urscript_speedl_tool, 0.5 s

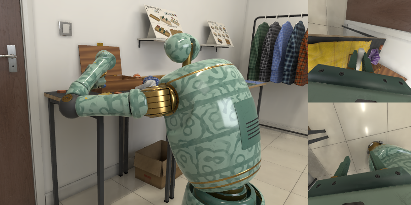R 352 628 1279, -1 100 -1, 75 0 -66, 60. L -324 209 1189, -52 71 46, -54 -70 47, 15. Base. Camera 1094, 1 22 98, 100 -4 0

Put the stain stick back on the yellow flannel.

speedl(in_tool([0.000, 0.000, 0.000, 0.00, 0.00, 0.00]), a=5) # right
rq_move(116) # right
speedl(in_tool([-0.143, -0.022, 0.034, 0.13, 0.00, 0.01]), a=5) # left
rq_move(232) # left
set_base([0.000, 0.000, 0.000])
